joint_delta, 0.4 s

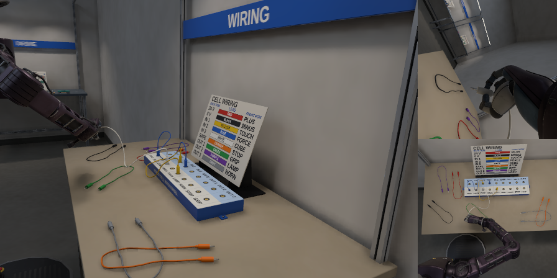R joints 56 71 -100 106 14 36 12, 397 -137 169, 47 59 -66, -13 78 61, 2, tips 14 28 90, 18 47 92, 5 38 52, -8 36 46, -19 36 42. Torso joints 781. Base. Camera 259 -1452 481, 44 86 -25, 90 -44 3

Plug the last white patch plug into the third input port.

R500500500496500504501498t502509496i499491494m500500500r499500500l500500500 B528465500
